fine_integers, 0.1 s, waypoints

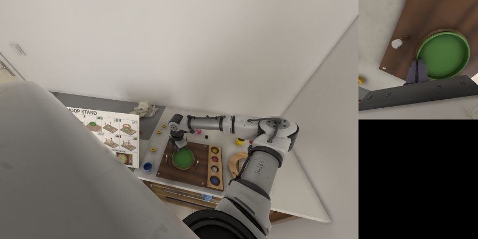R 549 304 34, 1 0 -100, -33 -95 0, 4. Base. Camera 236 51 649, 58 45 -68, 61 -79 0
54894,30385,3358,30968,-5194,129,384,0,0,0

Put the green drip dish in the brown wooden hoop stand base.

54913,30383,3361,30964,-5194,132,1884,-55,-13,-4
